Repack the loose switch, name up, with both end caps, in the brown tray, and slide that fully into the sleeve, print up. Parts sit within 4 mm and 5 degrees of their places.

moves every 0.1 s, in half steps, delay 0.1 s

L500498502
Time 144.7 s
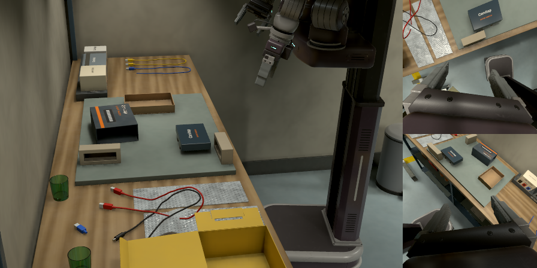C525 R545624763448566446416469544094e590518785 L547625618473596505535505593094e589519654

B502503501
R502498502 B506512504
R500498500 L500500498 B513523508
B519534512
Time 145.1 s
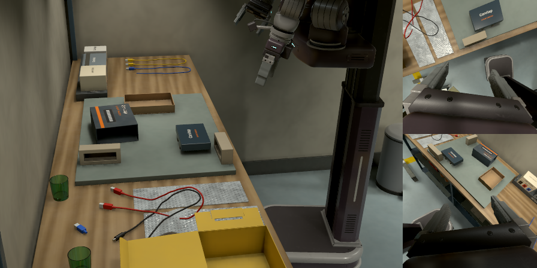C525 R543623759448566445415469543094e587518780 L547624615473596504534506594094e587519649

B524544515
B527551517
B530554519
B531556520
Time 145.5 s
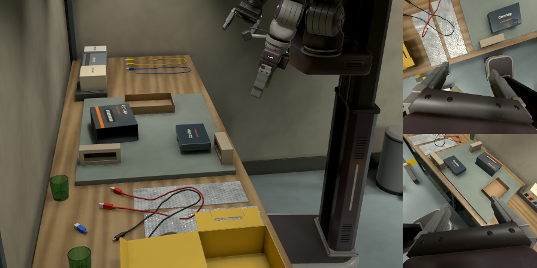C525 R529623732451566443413469538094e573518758 L540626588473596504529505595094e580519626

B530555519
B528552518
B524545516
B520536513
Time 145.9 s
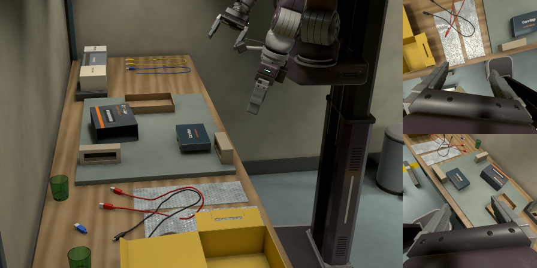C525 R516624705454567441411469534094e559518733 L535626561473596503524504597094e573519602

B515526509
B508515505
hold
hold
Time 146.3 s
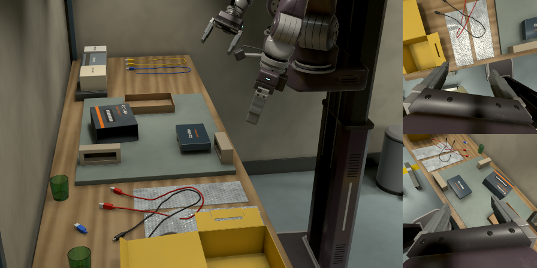C525 R513624696455566440411469532094e555518725 L534626553473596502523504597094e572519594

B501500500
B502502501
B502504501
B502505501
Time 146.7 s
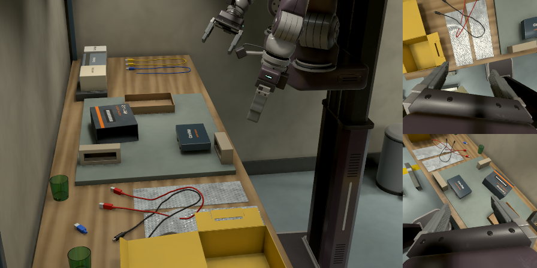C525 R513623696455566440411469532094e554518724 L535625553472596501522505597094e571519593

B503505502
B503505502
B503506502
B504507502
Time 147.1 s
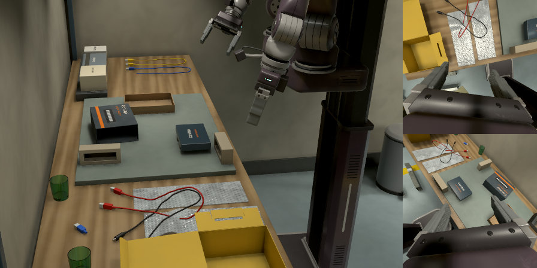C525 R512623693456566440410469532094e553518722 L534625550472596502522505597094e571519591

B504507503
B504507503
B505508503
B505509503
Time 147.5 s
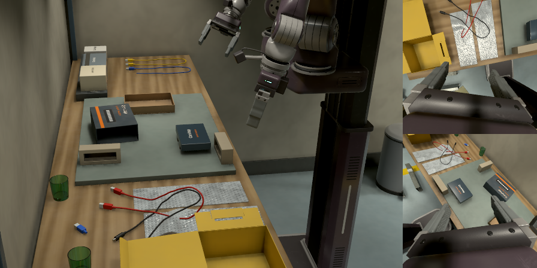C525 R510623688456566439410469531094e551518717 L534625546472596501521505598094e570519587

B505509503
B505509503
B506510503
B505510503
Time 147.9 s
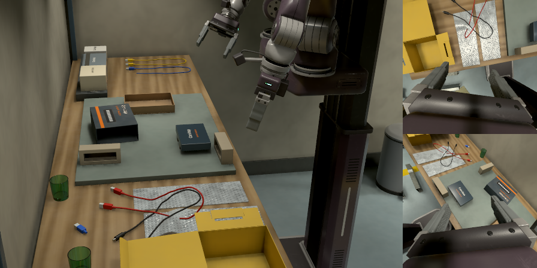C525 R508623683457566439410469530094e549518712 L533625541472596501520505598094e569519582

B505509504
B505509504
B506510503
B505510503
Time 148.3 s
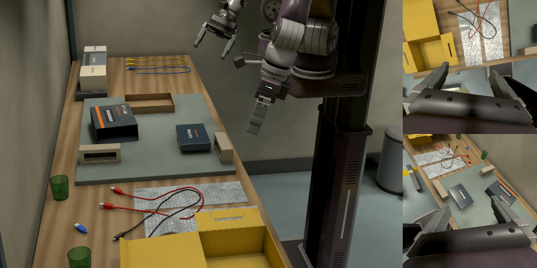C525 R506623678457566438410469529094e547518708 L533625536472596501519505598094e568519578

B505509503
B505508503
B505508503
B504508503
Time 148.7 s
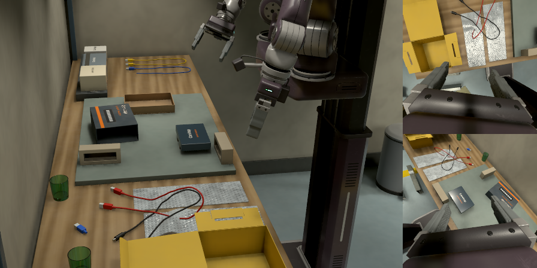C525 R504623673458566438409469528094e545518703 L532625531472596500518505598094e567519573

B504507502
B504507502
B504506502
B503505502
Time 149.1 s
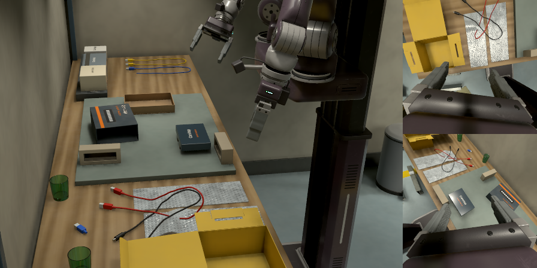C525 R503623669458566438409469528094e543518700 L532625528472596500518505598094e567519570

B502504502
B502504502
B502504501
hold
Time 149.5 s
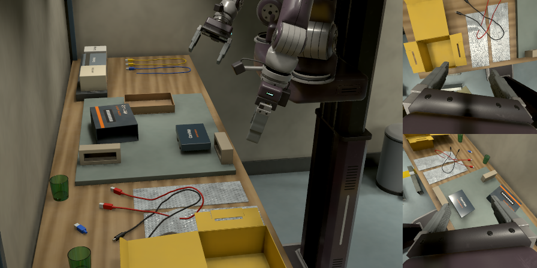C525 R502623667459566437409469527094e543518698 L532625526472596500517505598094e567519569

B501501500
hold
hold
hold
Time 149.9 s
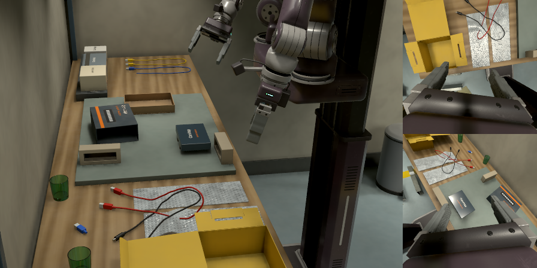C525 R502624667459566437409469527094e542518697 L532625525472596500517505598094e566519568

hold
hold
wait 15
R500502502 L500502502
R500512502e500512500 L500512502e500512500
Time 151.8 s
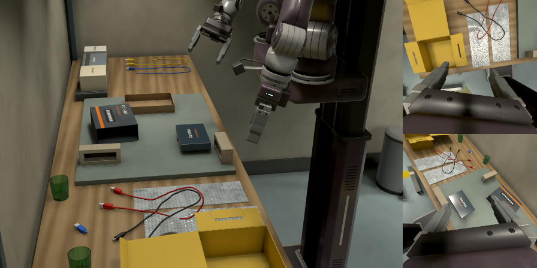C525 R502624667459566437409469527094e542518698 L532626525472596500517505598094e566520568

R500528500e502528498 L500526502e500530500
R502542500e500542500 L502540500e500542500
R502552502e492550504 L502550500e498548496
R500552502e492550504 L500552502e498548496
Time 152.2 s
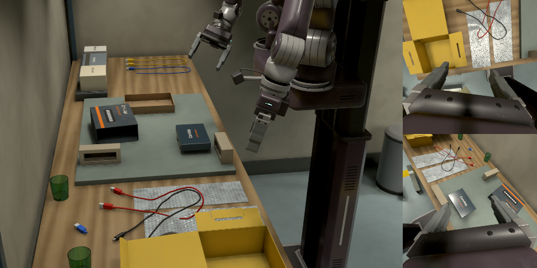C525 R502632667459566437409469527094e541527698 L532634525472596500517505598094e566528567

R498548500e496548500 L500548502e498548498
R500544500e502544498 L500544500e500546500
R502542502e504544498 L502542500e500546500
R502536502e508540496 L502536502e502542504
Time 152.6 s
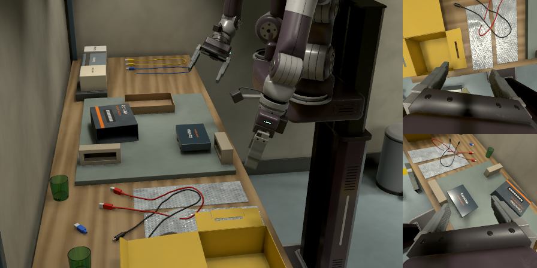C525 R502643667459566437409469527094e541537698 L532644525472596500517505598094e566538567

R500524502e512528494 L500522502e504532508
hold
hold
hold
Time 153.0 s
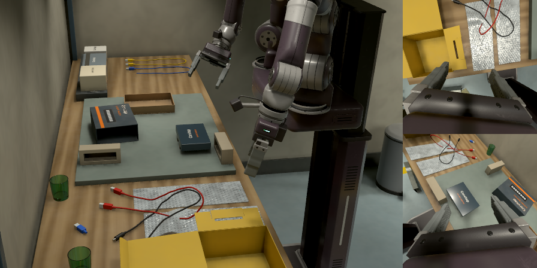C525 R502645667459566437409469527094e543540697 L532647525472596500517505598094e566542568

R502500500
hold
R498500502 L498500504
R492502508502500498500 L491502514500504500500
R481508513508498496500 L479506531500508500500
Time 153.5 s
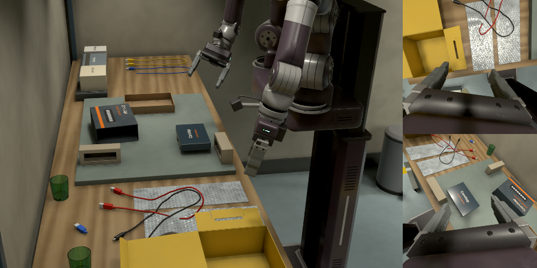C525 R502646667459566438409469527094e542540697 L531648526472596500517505598094e566542568

R465514523512496494500 L462510557502514500500
R453518532516496493460 L445514576502520500460
R442522540520496491460 L434518591502524500460
R438524542524494491460 L430518597504526500460
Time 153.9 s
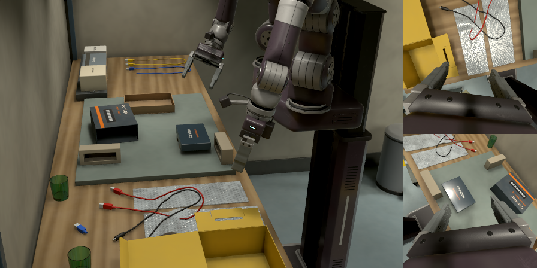C525 R494649672464574443407471521065e535541698 L522650539473596504529504596071e561542573

R436524543524494491476 L428518599504528502468
R436522543524494489500 L428520599504528502500
R434522543524494489500 L430520601506528502500
R434522543526494491500 L430518601506528502500
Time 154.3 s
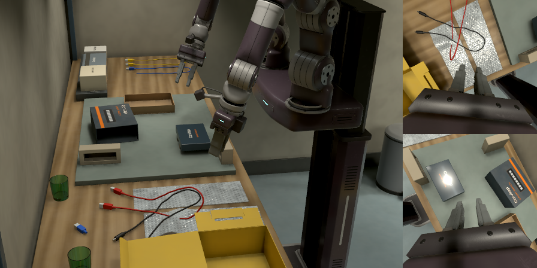C525 R480654681474586456403476511030e524543699 L507655560475596511547502588024e552544577

R436522543526494493500 L430518599506526504500
R436520543526496493500 L430518599508526504500
R436520543526496493500 L432518599508526504500
R436520543528494493500 L430518599508528506500
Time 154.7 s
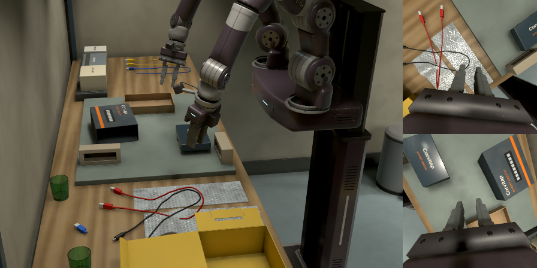C525 R466660690482594472402482503030e513548699 L492659580477595519564500577024e540548583

R436522543528494493500 L430518599508528506500
R436520541528494495500 L432516599510526506500
R436520543530494495500 L432516599510526506500
R438520544532494495500 L430516599510526506500
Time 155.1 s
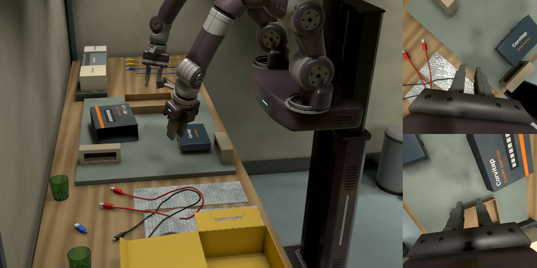C525 R451665699487599491401487495030e503556698 L478664601479594528577498563024e529555591

R438520544532494495500 L430518599510526506500
R438520544532494495500 L432518599510526508500
R438520544530496495500 L432518597512526508500
R442524542530496495500 L432520597512526508500
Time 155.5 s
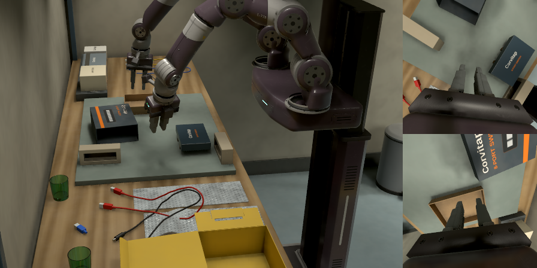C525 R437669709492599513401493488030e493569696 L463668623482591537588498547024e518566600

R448528540528494495500 L436526594510522508500
R456534538524496497500 L444534588510518508500
R469536535518498499500 L457544574508514506500
R481536525512498498500 L470546557506510504500
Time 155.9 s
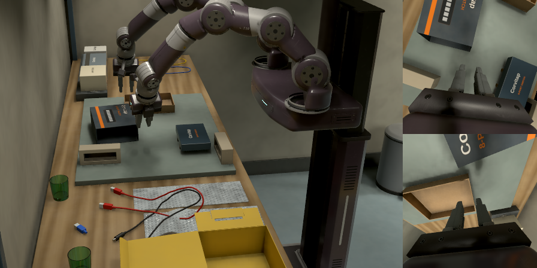C525 R426676717494595530401499484030e486584696 L450675642485588545595499533024e509580608

R493526516 L485536533504504504500
R500514508 L493520516
hold
L502500500
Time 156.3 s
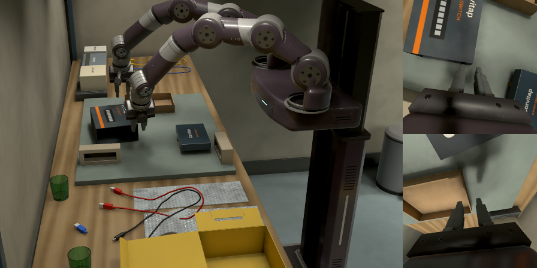C525 R423682721495594533401500483030e484589696 L447682649485587547595500530024e507587610

R504498500
hold
hold
hold
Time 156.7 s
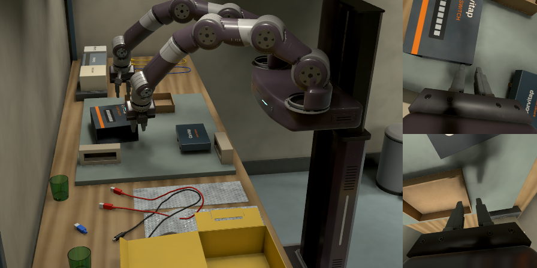C525 R424682721495594533401500483030e484589697 L446682649485587547595501530024e507587610

R504496496 L502496498
R506494496
L504496498
hold
R502498498 L502498498
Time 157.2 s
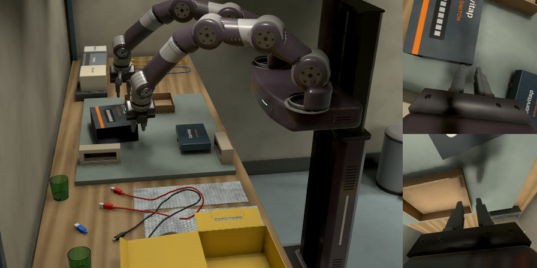C525 R424681720494594533401500483030e485588696 L447681649484587547595501530024e507586610

hold
R504514502502498500500 L502508502502502500500
R506534508504498498500 L504520506
R506544512 L502528510
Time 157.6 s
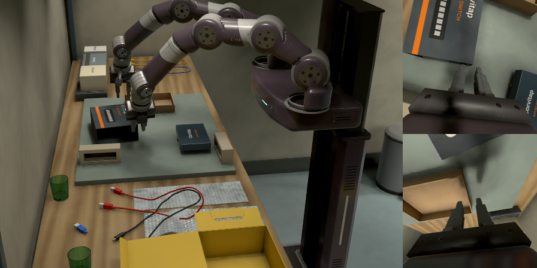C525 R424684721494594534402501483030e484591697 L447683649485586548596500529024e506588610

R502540512 L499530514502500500500
R502528510 L497522514
R502516506500500500470 L500514508500500502476
R502506502 L502506502500500502500
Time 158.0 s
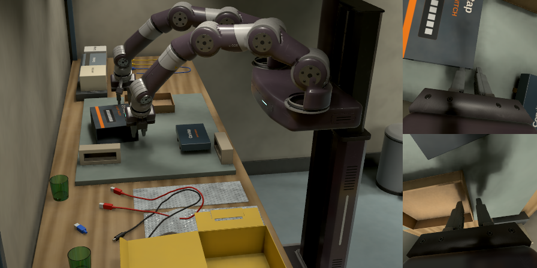C525 R424692724495594535402502483030e483597698 L446689652485586549596500529024e505594612

hold
hold
hold
R504490496500498502500
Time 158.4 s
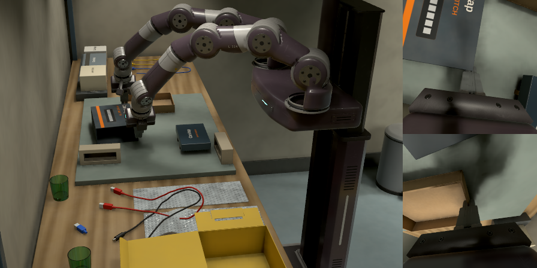C525 R424692724496594535402502483002e483598698 L446689653485586549596501529001e505594612

R506482494500494502500
R517478487500480500500
R527482477500464498500
R537488467500452498500 L504492498
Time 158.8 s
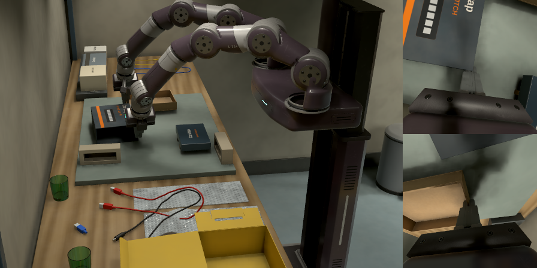C525 R427689721490594534405501468002e485589697 L446689653485586549596500529001e505594612

R543494464500446498500 L506484496500504500500
R546496462498444498500 L518480489500512500500
R546498462498444498500 L533482479500520500500
R546498462500444500500 L543488472500528500500
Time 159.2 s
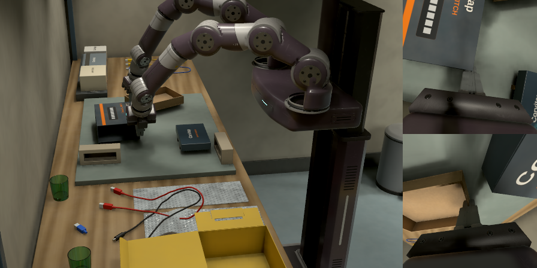C525 R436689714478594526426501433002e489578696 L449686650489586549598500521001e506590611

R546498462500444500500 L549492470502532500500
R546498462500444498500 L551498468502532500500
R546498462498444498500 L547498468500530500500
R546500462498446500500 L541500474498526500500
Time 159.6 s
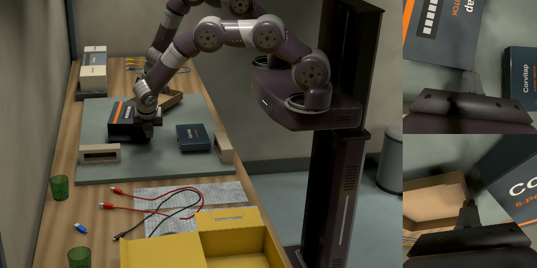C525 R445689706469594514460501408002e495573695 L459686644501586551600501498001e507587606

R545502464500448500500 L529500481500520500500
R535502473500462498500 L518502489500512500500
R523504483500476498500 L508500494
R512504492
